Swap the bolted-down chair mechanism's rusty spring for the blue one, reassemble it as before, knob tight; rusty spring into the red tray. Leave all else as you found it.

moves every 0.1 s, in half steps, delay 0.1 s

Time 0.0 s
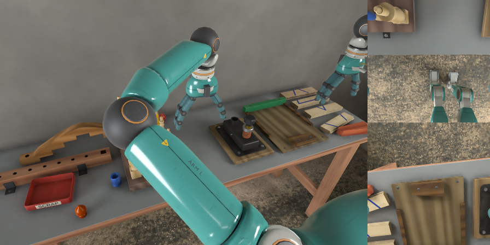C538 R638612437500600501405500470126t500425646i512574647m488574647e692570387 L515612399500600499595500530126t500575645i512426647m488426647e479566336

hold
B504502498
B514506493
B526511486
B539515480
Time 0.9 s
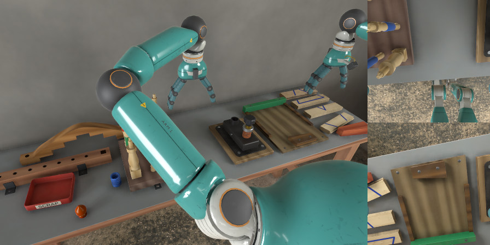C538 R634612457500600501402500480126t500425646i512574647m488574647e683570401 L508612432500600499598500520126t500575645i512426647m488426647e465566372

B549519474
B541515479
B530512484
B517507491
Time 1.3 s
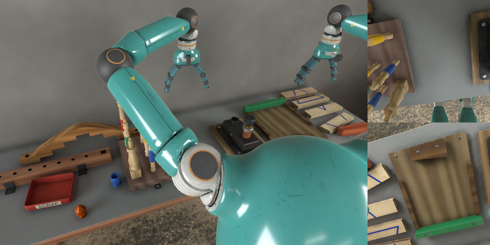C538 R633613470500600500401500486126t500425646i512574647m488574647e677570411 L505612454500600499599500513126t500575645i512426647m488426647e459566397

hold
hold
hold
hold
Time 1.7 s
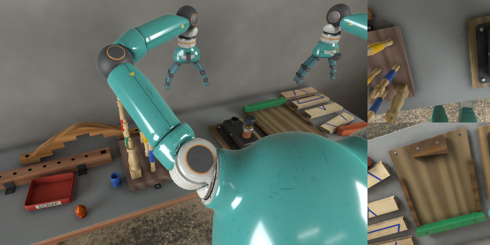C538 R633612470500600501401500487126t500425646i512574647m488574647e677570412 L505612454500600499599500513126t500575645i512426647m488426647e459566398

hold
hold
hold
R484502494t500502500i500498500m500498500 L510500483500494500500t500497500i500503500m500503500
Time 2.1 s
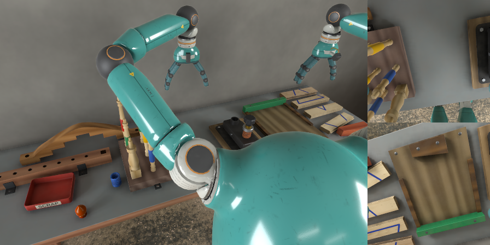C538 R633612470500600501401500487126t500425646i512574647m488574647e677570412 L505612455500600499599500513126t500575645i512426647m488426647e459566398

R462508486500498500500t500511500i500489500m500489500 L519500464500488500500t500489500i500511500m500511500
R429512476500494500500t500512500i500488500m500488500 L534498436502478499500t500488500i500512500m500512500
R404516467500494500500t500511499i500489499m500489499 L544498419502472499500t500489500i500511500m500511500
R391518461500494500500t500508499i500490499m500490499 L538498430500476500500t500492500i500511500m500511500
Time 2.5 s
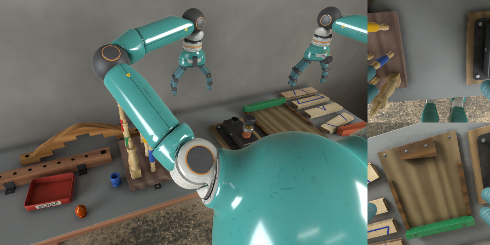C538 R619615466500600501401500484107t500437646i512561647m488561647e673569415 L512612442500600500596500528108t500563646i512438647m488438647e456564394

R383520460500492500500t500506500i500489500m500489500e447476529 L526500452499484498500t500494500i500511500m500511500e500486485
R383522460498492501500t500506500i500488500m500488500e437474531 L512500478499492498500t500495500i500511500m500511500
R383520460498492501500t500506500i500487500m500487500e431480533 Lt500494500i500511500m500511500
R384520462501492502500t500507500i500488500m500488500e424482532 Lt500493500i500511500m500511500
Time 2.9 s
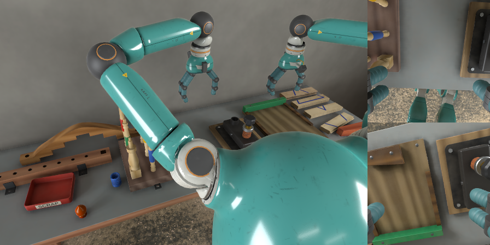C538 R593619456500600500402501478086t500445646i512548647m488548647e659564422 L515612436500600501594500535088t500556646i512451647m488451647e456562391

R386522461501492502500t500508500i500488500m500488500 Lt500492500i500511500m500511500
R401526466498492501500t500508500i500495500m500495500 Lt500492500i500511500m500511500
R421532472498494501500t500509500i500495500m500495500 Lt500491500i500505500m500505500
R453532485501496502500t500509500 Lt500491500i500504500m500504500
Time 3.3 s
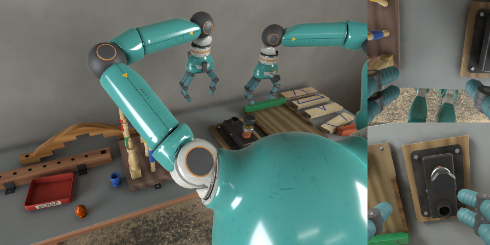C538 R571626449501600500404501472068t500454646i512539647m488539647e643562428 L515612436500600500594500535067t500547646i512463647m488463647e456562392

R480524493t500499500i500499500m500499500 Lt500491500
R497512497t500507499i500492499m500492499 Lt500502500i500503500m500503500
Rt500503500i500499500m500499500 Lt500493499i500509499m500509499
Rt500505500 Lt500496500i500501500m500501500
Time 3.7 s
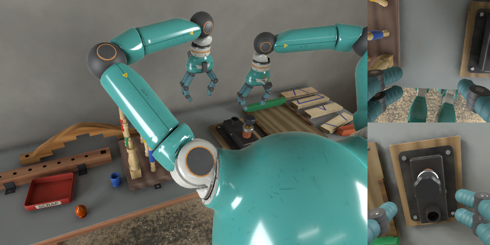C538 R568629448500600500404500472059t500459645i512534646m488534646e641563429 L515612436500600500594500535060t500541646i512465647m488465647e456562392

Rt500502500 Lt500490499i500505499m500505499
R500504500i500502500m500502500 Lt500499500i500496500m500496500
R501514502500502500500t500501500 Li500497500m500497500
R501528502500506500500 Lt500502500
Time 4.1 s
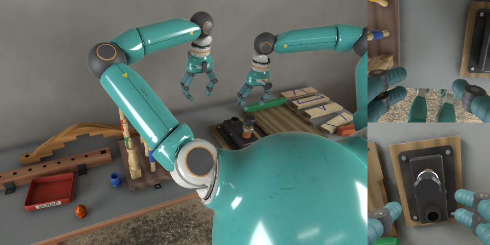C538 R568630448500600500404500472057t500462645i512536647m488536647e641563429 L515612436500600500594500535050t500535646i512468646m488468646e456562392

R501544502497510499500
R501554502497514499500
R501552502500514500500
R500548500500512500500t500504500i500496500m500496500
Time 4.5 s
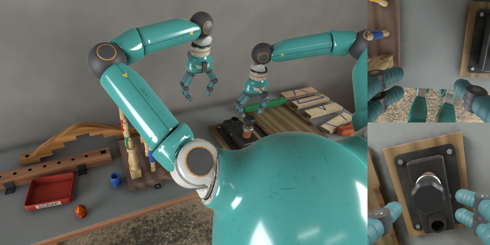C538 R569641448500600499402500481057t500462645i512537646m488537646e640567432 L515612436500600500594500535054t500536646i512465647m488465647e456562392

R500536500500508500500t500511500i500489500m500489500e495506504
R500524500501506502500t500508499i500494499m500494499
R500512500t500502500i500498500m500498500
R500504500500502500500t500503500i500498500m500498500
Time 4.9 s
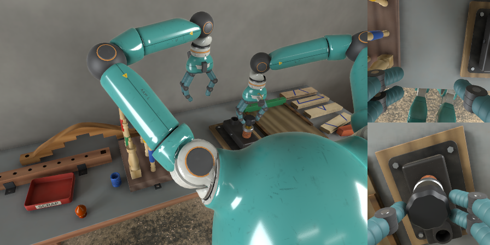C538 R569647449500600500401500486044t500469645i512530646m488530646e639568433 L515612436500600500594500535054t500536646i512465647m488465647e456563392

Rt500516496i500489498m500489498
R499500498t500528490i500478494m500478494
Rt500534485i500475491m500475491
R499500498500494500500t500531487i500477493m500477493
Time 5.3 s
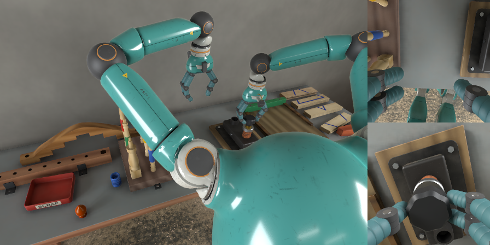C538 R569647449500600499401500487038t500472645i512526646m488526646e639568433 L515612436500600500594500535054t500536646i512465647m488465647e456563392

R497498499500472500500t500532486i500477492m500477492
R497498499500444500500
R497498499500416500500
R497498499500398500500
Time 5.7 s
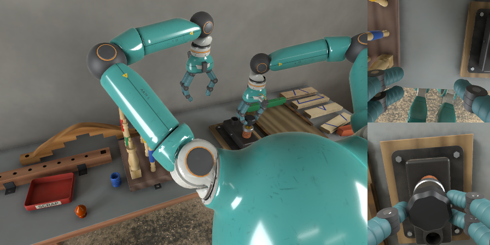C538 R569647449500600500413500451037t500472645i512526646m488526646e640571434 L515612436500600500594500535054t500536646i512465647m488465647e456563392

R499498498500392500500e505514507
R498498496500390500500
R498498496498390501500
R498498496498390501500
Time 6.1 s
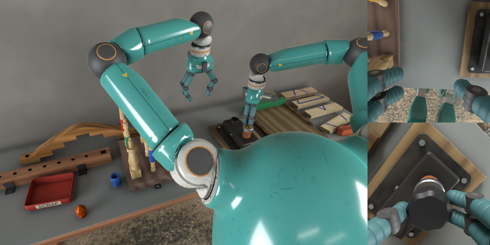C538 R569647449501600500477500403037t500472645i512526646m488526646e641575436 L515612436500600500594500535054t500536646i512465647m488465647e456562392

R498498496500390500500
R498498496500390500500e504514505
R500498496500390500500
R501498497498390501500
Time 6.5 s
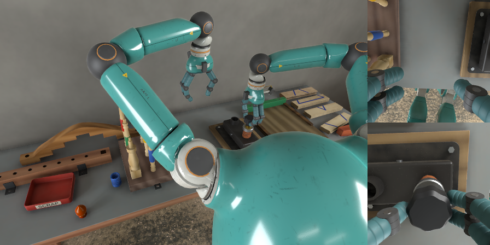C538 R568647448501600501556500417037t500472645i512526646m488526646e642579438 L515612436500600500594500535054t500536646i512465647m488465647e456563392

R501498497498392501500t500531487e506514504
R501498497500392500500
R501498497500390500500t500530488i500478493m500478493
R501498497498390501500
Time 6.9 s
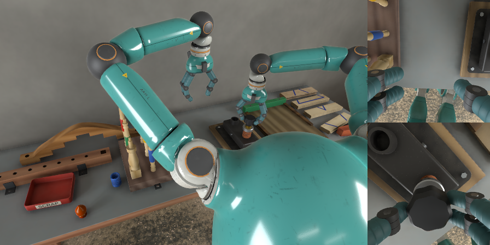C538 R568647448500600501597500474037t500472645i512526646m488526646e642582438 L515612436500600500594500535054t500536646i512465647m488465647e456562391

R502498499498390501500e505510502
R502498499500392500500
R502498499500392500500
R502498499500390500500
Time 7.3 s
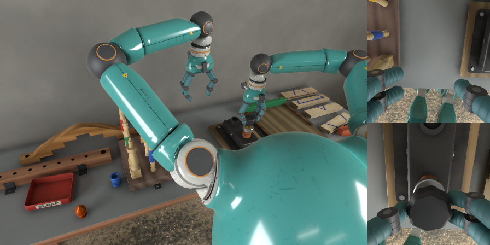C538 R569647448500600500584500554037t500472645i512527646m488526646e643585439 L515612436500600500594500535054t500536646i512465647m488465647e456562392

R502498499500392500500t500528489i500478493m500479493
R503498501498390501500e505512502
R501498502498390501500i500479493
R501498502500392500500
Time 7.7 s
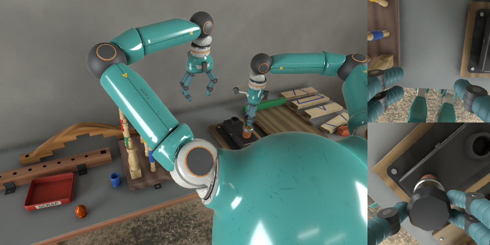C538 R569647448500600500507500600038t500472645i512527646m488527646e644590440 L515612436500600500594500535054t500536646i512465647m488465647e456562391

R500498500500392500500
R500498500498392501500e499510503
R498498501498390501500
R498498501500394500500t500522492i500484495m500484495
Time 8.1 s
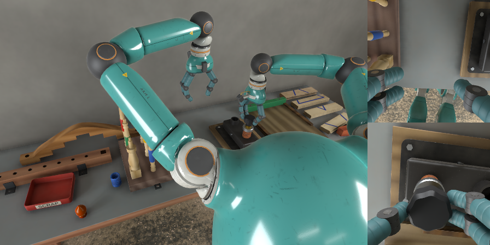C538 R569647448500600500431500573038t500472645i512527646m488526646e644593441 L515611436500600500594500535054t500536646i512465647m488465647e456562391

R498498501500410500500t500508498i500494499m500494499
R498498501500430500500t500499500i500501500m500501500e498500501
R498498501500460500500t500498500i500502500m500502500 L500500500
Rt500498500i500504500m500504500
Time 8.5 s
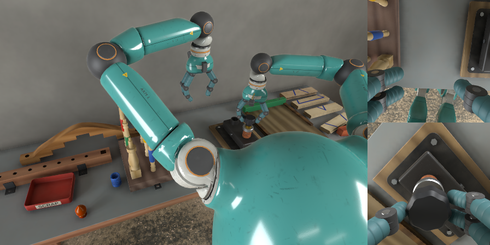C538 R569646448500600500404500529042t500469645i512528646m488528646e643594441 L515612436500600500594500535054t500536646i512465647m488465647e456562392

R500500500t500497500i500504500m500504500
Rt500496500i500505500m500505500
Rt500496500m500504500
R500500500499504498500t500498500i500503500
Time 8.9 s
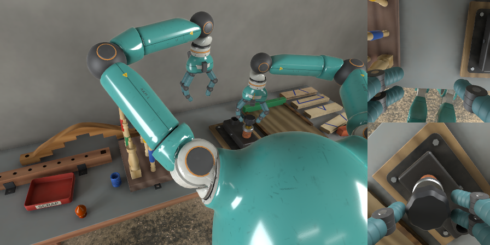C538 R568646449500600500404500528049t500466645i512532646m488532646e643594441 L515612436500600500594500535054t500536646i512465647m488465647e456562392

R500500500499528498500
R502500499500556500500m500501501
R502500499500580500500
R500500500500598500500
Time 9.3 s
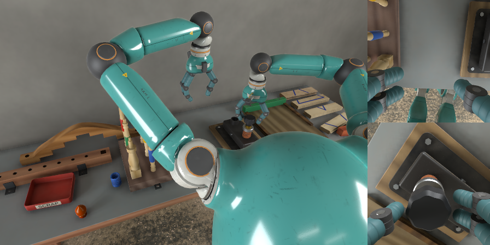C538 R569646448500600500417500555052t500465645i512534646m488534646e643593441 L515612436500600500594500535054t500536646i512465647m488465647e456562392

R499500498500606500500e500484496
R499500498500608500500
R500500500502608499500
R500500500502608499500e500482496
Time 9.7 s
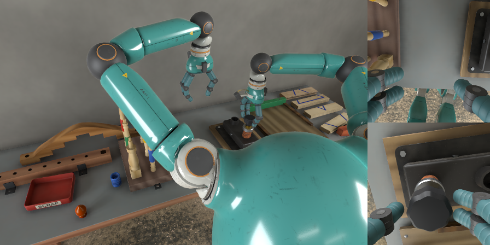C538 R569646448500600500491500600053t500465645i512534646m488534647e643590441 L515612436500600500594500535054t500536646i512465647m488465647e456562392

R500500500500608500500
R500498500500608500500
R500500500500608500500
R500500500500608500500e500484496
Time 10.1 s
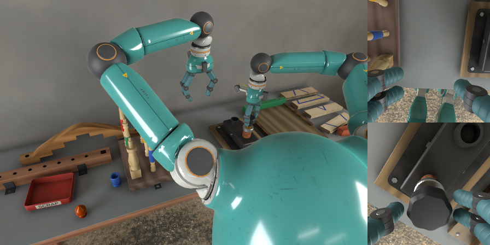C538 R569646448500600500567500574053t500465645i512534646m488534647e643587440 L515612436500600500594500535054t500536646i512465647m488465647e456562392

R500500500502608499500
R500498500502608499500
R500500500500608500500e498482494
R500500500500608500500
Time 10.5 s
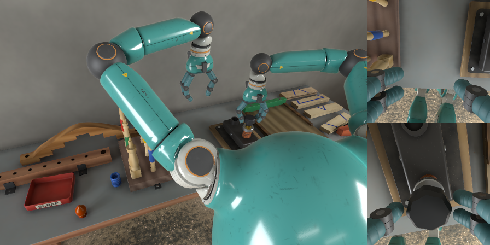C538 R569646448500600500600500501053t500465645i512534646m488534647e643583439 L515612436500600500594500535054t500536646i512465647m488465647e456562392

R500500500500608500500
R500500500500608500500
R500500500500608500500e493480494
R500500500500608500500
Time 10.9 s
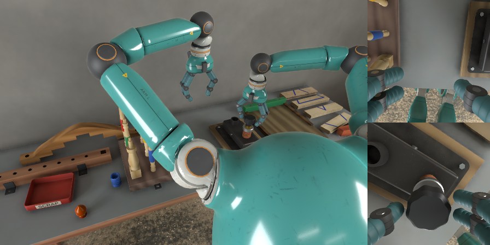C538 R569647448500600500575500434053t500465645i512534646m488534647e643581438 L515612436500600500594500535054t500536646i512465647m488465647e456562392

R500500500500606500500
R500500500499608498500e495480493
R500500500499608498500
R499500498502608499500
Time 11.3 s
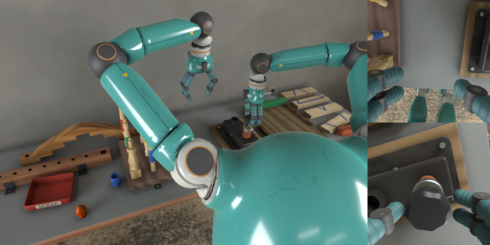C538 R569646448500600500504500400053t500465645i512534646m488534647e642577437 L515612436500600500594500535054t500536646i512465647m488465647e456562392

R501500497502608499500
R500498500500608500500e494476490
R500500500500610500500
R500500500500606500500t500504501i500496501m500495500
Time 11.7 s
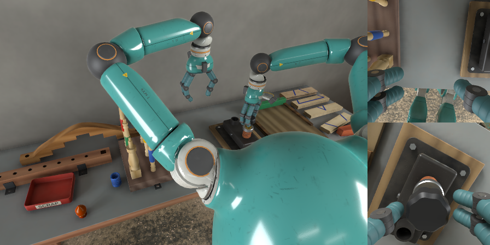C538 R569646448500600500429500430053t500465645i512534646m488534647e641572435 L515612436500600500594500535054t500536646i512465647m488465647e456562392

R500500500500588500500m500494500
R500500500500568500500t500505500i500495500
R500500500500540500500t500505500i500495500m500494500
Rt500505500i500495500
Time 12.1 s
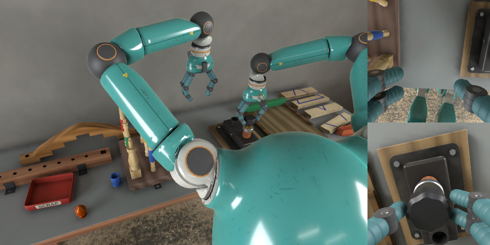C538 R569646448500600500402500482044t500468646i512530647m488529647e640569433 L515612436500600500594500535054t500536646i512465647m488465647e456562392

Rt500506498i500496499m500495498
Rt500519494i500487496m500485495
R500500500500496500500t500530488i500479493m500477492
R500500500500472500500m500477492
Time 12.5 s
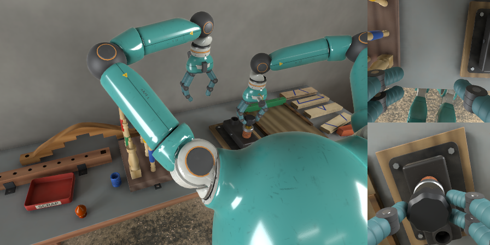C538 R569647448500600500401500484039t500471645i512526646m488527646e640569433 L515612436500600500594500535054t500536646i512465647m488465647e456562392

R500498500500444500500t500530488i500479493m500475492
R500498500500418500500t500524491i500483495m500480494e504510505
R500498500500400500500t500520494i500487497m500483496
R500498500500394500500
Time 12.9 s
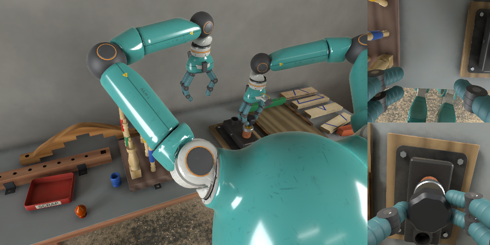C538 R569647448501600500427500432038t500471645i512526646m488527646e641572435 L515612436500600500594500535054t500536646i512465647m488465647e456562392

R498498501498394501500t500521493i500486496
R498498501498390501500t500524492i500484495m500480494e505516507
R498498501500392500500t500526491i500483495m500479494
R498498501501392502500t500526490i500482494m500479493
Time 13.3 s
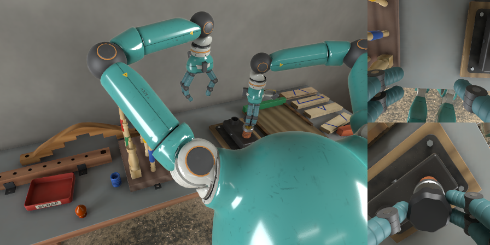C538 R569646448501600500490500401038t500471645i512526646m488527647e642575436 L515612436500600500594500535054t500536646i512465647m488465647e456562392

R500498500500392500500t500525491
R499498498500390500500i500483495e502516506
R497498499500392500500t500524491m500480494
R497498499500392500500
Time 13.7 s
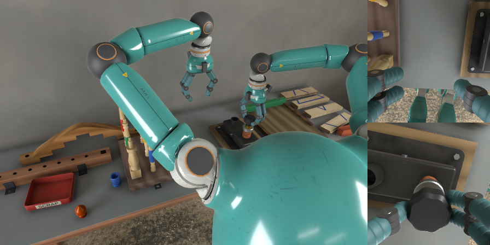C538 R569646449501600500565500424038t500472645i512526646m488527647e642579438 L515612436500600500594500535054t500536646i512465647m488465647e456562392

R499498498500390500500e502512504
R499498498498392501500t500524492i500484495
R499498498498390501500
R499498498500390500500
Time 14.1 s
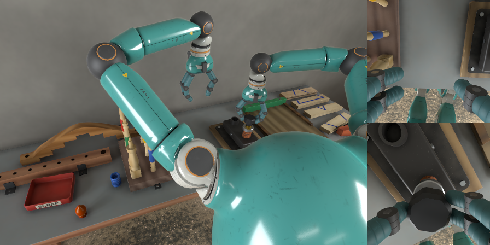C538 R568646449500600500600500508038t500472645i512526646m488527647e643584439 L515612436500600500594500535054t500536646i512465647m488465647e456562392

R499498498500392500500e502512504
R499498498500392500500t500518495i500488497m500485496
R501498497498394501500t500519494m500484496
R501498497498392501500t500517495i500489497m500485496e501508502
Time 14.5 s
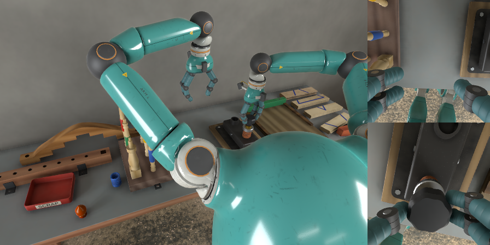C538 R568646449500600501570500571038t500471645i512526646m488527647e643587440 L515612436500600500594500535054t500536646i512465647m488465647e456562391

R502500499500392500500t500518495i500488497
R502498499500392500500t500520493i500487496m500483495
R502498499500392500500t500517495i500489497m500486496
R502500499500392500500t500519494i500488496m500484495
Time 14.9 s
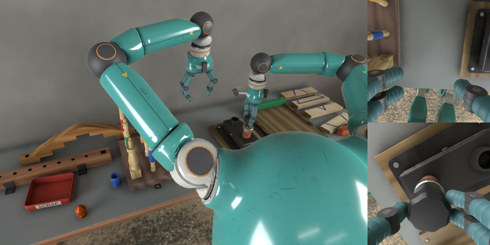C538 R568646448500600500495500600038t500471645i512526646m488527647e643589440 L515612436500600500594500535054t500536646i512465647m488465647e456562391

R502498499500390500500t500521493i500486496m500482495e499512503
R502498499498392501500t500524492i500484495m500480494
R502498499498396501500t500518494i500488497m500485496e499508503
R501498502500410500500t500506499i500496499m500495499
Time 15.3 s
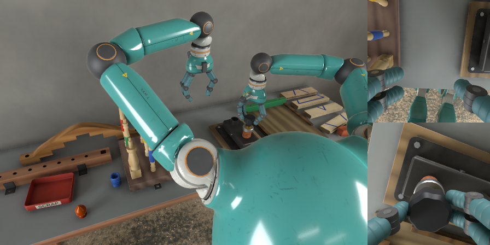C538 R568646448499600499418500558038t500471645i512526646m488527647e644593441 L515612436500600500594500535054t500536646i512465647m488465647e456562392

R501498502500430500500t500499500i500501500m500501500
R500500500500460500500t500498500i500502500m500502500
R500500500t500497500i500503500m500503500
Rt500496500i500504500m500504500
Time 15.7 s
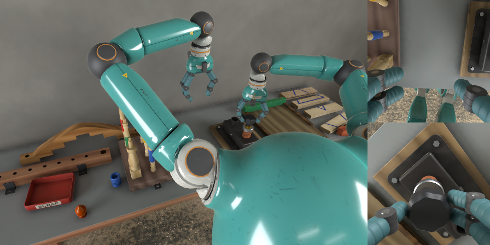C538 R569646448499600500404500527043t500469645i512528646m488529647e643595442 L515612436500600500594500535054t500536646i512465647m488465647e456562392

Rt500495500i500506500m500506500
Rt500497500
Rm500503500
R500500500500504500500i500502500
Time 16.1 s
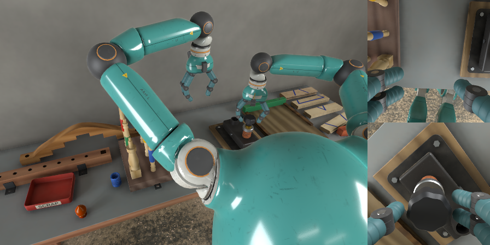C538 R569646448500600500404500527052t500465645i512533646m488534647e643595442 L515612436500600500594500535054t500536646i512465647m488465647e456562392

R500500500500528500500
R500500500500556500500
R500500500500580500500e502488499
R500500500499598498500
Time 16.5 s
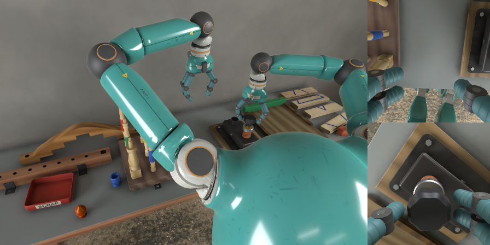C538 R569646448499600500416500554053t500465645i512534646m488535647e643594441 L515612436500600500594500535054t500536646i512465647m488465647e456562392

R500500500499608498500e498482496
R500500500500610500500
R500500500502608499500
R500500500502608499500
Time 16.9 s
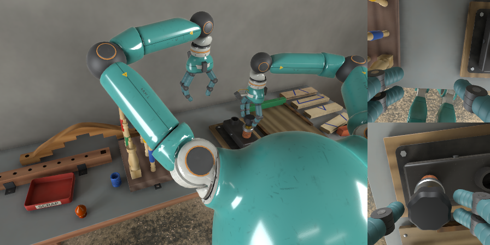C538 R569646448500600500490500600053t500465645i512534646m488535647e643590441 L515612436500600500594500535054t500536646i512465647m488465647e456562392

R500500500500608500500e502482495
R500500500500608500500
R500498500500610500500
R501498502502610499500
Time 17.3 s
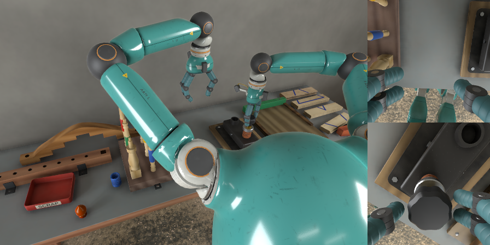C538 R568646448500600500567500574053t500465645i512534646m488535647e643587440 L515612436500600500594500535054t500536646i512465647m488465647e456562392

R501500502502606499500e498480494
R498500501500606500500
R500500500500608500500
R500500500500608500500
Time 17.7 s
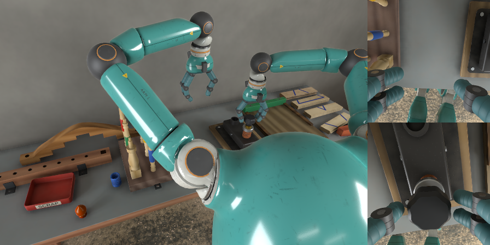C538 R568646448500600500599500512053t500465645i512534646m488535647e643584439 L515612436500600500594500535054t500536646i512465647m488465647e456563392

R500500500500608500500e500480494
R500500500500608500500
R500500500500608500500
R500500500500608500500
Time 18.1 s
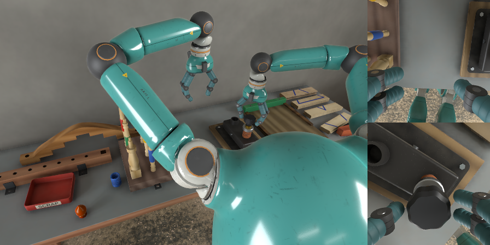C538 R569646448500600500569500428053t500465645i512534646m488535647e643580438 L515612436500600500594500535054t500536646i512465647m488465647e456562392

R500500500499608498500e492476492
R500500500499608498500
R500500500502608499500
R500500500502608499500
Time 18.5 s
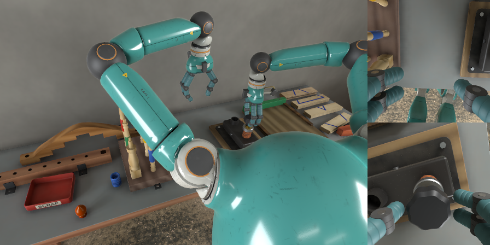C538 R569646448500600500494500400053t500465645i512534646m488535647e641576436 L515612436500600500594500535054t500536646i512465647m488465647e456562392

R500500500500608500500
R498500501500606500500e494478492
R500500500500608500500
R500498500500604500500t500504500i500496500m500495500
